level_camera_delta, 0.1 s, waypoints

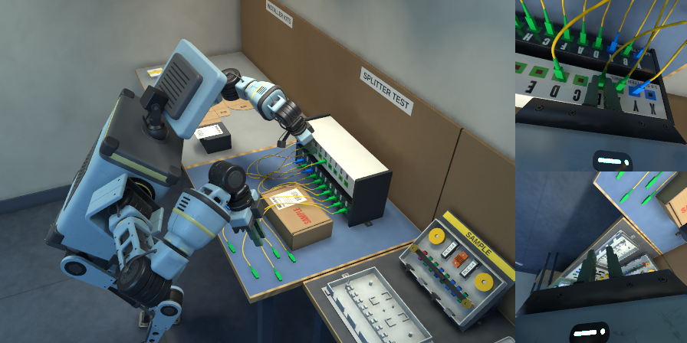R 6 878 863, 38 92 -8, 23 -1 97, 19. L 201 983 1425, 46 86 21, -41 0 91, 11. Base. Camera 1149, 0 61 80, 100 0 0

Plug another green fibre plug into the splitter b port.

R496509509500499500500 L498500499500500501508 B500499500
